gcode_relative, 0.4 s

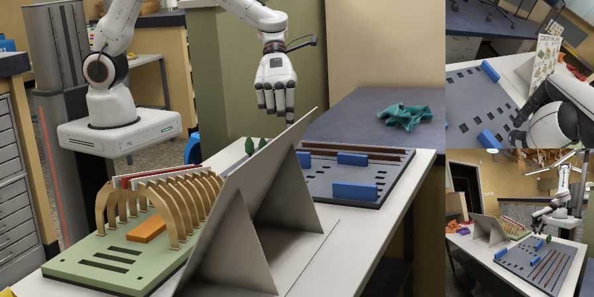R 641 146 151, 8 -3 -100, 55 -83 7, 0, tips 21 52 176, 23 81 178, 9 62 105, -14 57 94, -30 56 85. Base. Camera 1503 -1082 575, -64 70 -31, 76 65 -10

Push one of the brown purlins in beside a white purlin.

G91 G1 X22.6 Y89.0 Z-23.7 A1.7 B-1.9 C-12.4 S0.5
